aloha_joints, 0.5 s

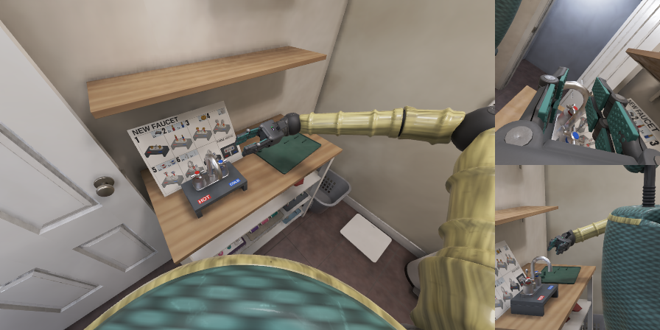R joints 104 41 65 107 14 -66 50, 576 38 259, -61 79 1, 74 57 35, 37. Torso joints 586. Base. Head 3 46. Camera 131 3 616, 70 4 -72, 5 -100 0
[1.815, 0.711, 1.142, 1.867, 0.253, -1.156, 0.869, 0.33, 0.586, 0.000, 0.000, 0.000, 0.051, 0.798]

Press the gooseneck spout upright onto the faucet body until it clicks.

done
